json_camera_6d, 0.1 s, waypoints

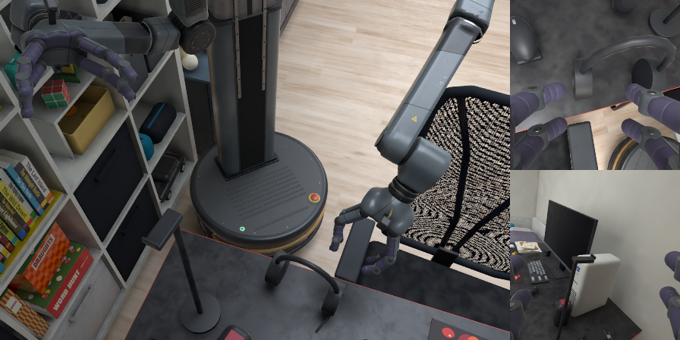R -299 -135 763, 52 72 -46, -81 25 -53, 151, tips 22 -87 176, 22 87 176, -22 87 176, -22 -87 176. L 225 188 1016, -44 77 47, -80 -57 19, 65, tips 22 42 176, 22 -42 176, -22 -42 176, -22 42 176. Camera 1810, 0 -60 -80
{"right": {"position": [-0.299, -0.135, 0.763], "rotation": [0.271, -0.649, -0.711, -0.808, 0.249, -0.535], "gripper": 0.151, "thumb": [0.022, -0.087, 0.176], "index": [0.022, 0.087, 0.176], "middle": [-0.022, 0.087, 0.176], "ring": [-0.022, -0.087, 0.176]}, "left": {"position": [0.225, 0.188, 1.016], "rotation": [-0.414, 0.292, -0.862, -0.798, -0.571, 0.191], "gripper": 0.065, "thumb": [0.022, 0.042, 0.176], "index": [0.022, -0.042, 0.176], "middle": [-0.022, -0.042, 0.176], "ring": [-0.022, 0.042, 0.176]}}

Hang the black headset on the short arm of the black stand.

{"right": {"position": [-0.299, -0.132, 0.767], "rotation": [0.271, -0.649, -0.711, -0.807, 0.249, -0.535], "gripper": 0.151, "thumb": [0.022, -0.087, 0.176], "index": [0.022, 0.087, 0.176], "middle": [-0.022, 0.087, 0.176], "ring": [-0.022, -0.087, 0.176]}, "left": {"position": [0.225, 0.191, 1.018], "rotation": [-0.414, 0.292, -0.862, -0.799, -0.571, 0.191], "gripper": 0.065, "thumb": [0.022, 0.042, 0.175], "index": [0.022, -0.042, 0.176], "middle": [-0.022, -0.043, 0.176], "ring": [-0.022, 0.042, 0.176]}}
